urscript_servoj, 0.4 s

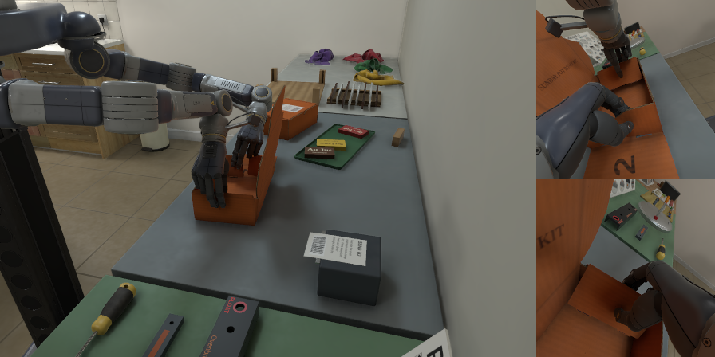R joints -1 89 -106 67 78 -112 164, 501 -81 62, 10 -8 -99, -10 -99 7, 25, tips 15 27 124, 23 67 125, 6 67 125, -10 40 63, -22 39 57. L joints 39 71 -87 52 133 -84 -78, 509 138 51, -28 -35 -89, -7 94 -34, 0, tips 15 -42 122, 24 -52 125, 7 -54 127, -10 -43 56, -22 -41 51. Torso joints 571. Base. Camera 665 -838 539, -6 87 -48, 100 6 -1
servoj([-0.0097, 1.5496, -1.8520, 1.1735, 1.3617, -1.9576, 2.8616]) # right
rq_move(188) # right
set_thumb([0.015, 0.027, 0.124]) # right
set_index([0.023, 0.067, 0.125]) # right
set_middle([0.006, 0.067, 0.125]) # right
set_ring([-0.010, 0.040, 0.063]) # right
set_little([-0.022, 0.039, 0.057]) # right
servoj([0.6832, 1.2308, -1.5230, 0.9058, 2.3172, -1.4597, -1.3669]) # left
rq_move(255) # left
set_thumb([0.015, -0.042, 0.122]) # left
set_index([0.024, -0.052, 0.125]) # left
set_middle([0.007, -0.054, 0.127]) # left
set_ring([-0.010, -0.043, 0.056]) # left
set_little([-0.022, -0.041, 0.051]) # left
set_torso([0.571])
set_base([0.000, 0.000, 0.0000])

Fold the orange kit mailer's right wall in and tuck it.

servoj([-0.0385, 1.5603, -1.9074, 1.1467, 1.3994, -1.9564, 2.8665]) # right
rq_move(228) # right
set_thumb([0.015, 0.031, 0.124]) # right
set_index([0.024, 0.065, 0.125]) # right
set_middle([0.006, 0.064, 0.124]) # right
set_little([-0.021, 0.039, 0.057]) # right
servoj([0.6815, 1.2223, -1.5245, 0.8972, 2.3167, -1.4599, -1.3744]) # left
set_thumb([0.020, -0.076, 0.102]) # left
set_index([0.018, -0.031, 0.115]) # left
set_middle([0.004, -0.031, 0.113]) # left
set_little([-0.021, -0.041, 0.051]) # left
set_torso([0.573])
set_base([0.000, 0.000, -0.0002])
